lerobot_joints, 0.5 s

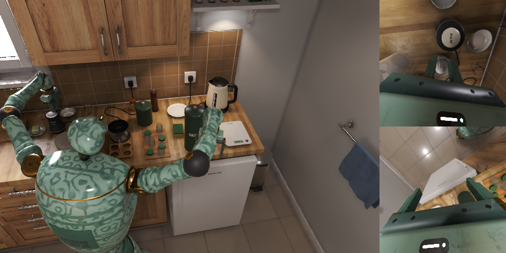R joints 28 136 -20 107 163 -100 29, 320 -497 256, 0 0 -100, 0 100 0, 110. L joints 131 51 -122 63 -107 113 -118, 558 455 186, 1 -1 -100, 100 2 1, 27. Torso joints 297. Base. Camera -591 -523 1215, 74 10 -67, 16 -99 2
{"right_j1.pos": 27.5, "right_j2.pos": 135.8, "right_j3.pos": -19.9, "right_j4.pos": 106.7, "right_j5.pos": 163.4, "right_j6.pos": -99.7, "right_j7.pos": 28.7, "right_grip.pos": 100, "left_j1.pos": 130.8, "left_j2.pos": 50.7, "left_j3.pos": -122.0, "left_j4.pos": 63.3, "left_j5.pos": -106.7, "left_j6.pos": 113.3, "left_j7.pos": -118.2, "left_grip.pos": 25, "t1.pos": 297.4, "forward.pos": 0.0, "left.pos": 0.0, "turn_left.pos": 0.0}

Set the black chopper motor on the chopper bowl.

{"right_j1.pos": 27.5, "right_j2.pos": 135.9, "right_j3.pos": -19.9, "right_j4.pos": 106.7, "right_j5.pos": 163.4, "right_j6.pos": -99.7, "right_j7.pos": 28.8, "right_grip.pos": 100, "left_j1.pos": 129.5, "left_j2.pos": 52.4, "left_j3.pos": -124.0, "left_j4.pos": 57.2, "left_j5.pos": -106.4, "left_j6.pos": 111.8, "left_j7.pos": -135.9, "left_grip.pos": 25, "t1.pos": 297.3, "forward.pos": -0.1, "left.pos": -0.3, "turn_left.pos": 0.0}
